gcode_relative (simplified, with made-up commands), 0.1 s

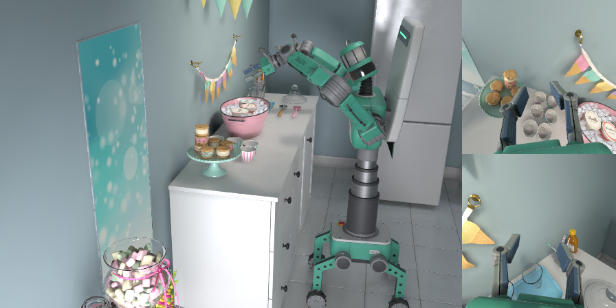R 538 -755 382, 82 -55 -18, -57 -71 -42, 66. L 611 245 444, 88 0 -47, 23 -87 43, 41. Base. Camera 287 2689 1016, 15 -92 -36, -99 -16 0

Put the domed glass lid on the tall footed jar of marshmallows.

T1 G91 G1 X-17.6 Y-12.1 Z-16.6 A-1.1 B3.1 C-0.8 S65.6
T2 G91 G1 X-12.4 Y22.7 Z-2.8 A2.7 B-0.6 C-3.4 S40.6
